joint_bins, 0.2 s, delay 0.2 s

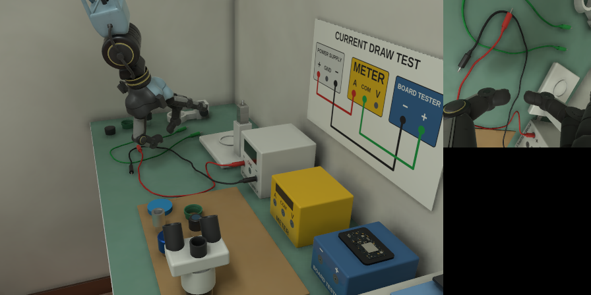R joints 3 43 5 118 43 -3 -43, 725 16 849, 37 2 -93, 93 0 37, 21, tips 0 -23 158, 30 125 156, 0 21 160, -30 124 157. Torso joints 549. Camera 102 -793 1321, 64 62 -45, 69 -72 -1

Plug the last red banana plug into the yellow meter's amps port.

108 131 110 121 109 147 173 36 128 128 128 128 128 128 128 128 128 128 128 128 127
